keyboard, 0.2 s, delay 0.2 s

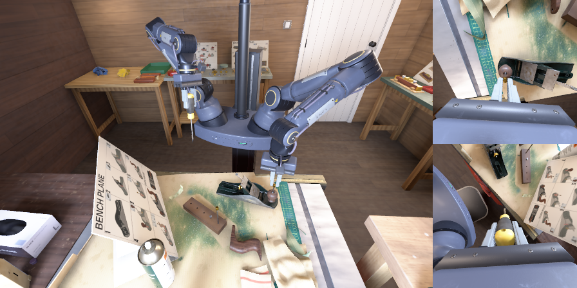R -126 351 756, -2 97 -26, -63 -21 -74, 32. L 190 562 507, 0 100 0, -94 0 34, 9. Base. Camera 670, -3 59 80, 100 5 0

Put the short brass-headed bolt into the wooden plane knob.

R> x31 L> f3 x9
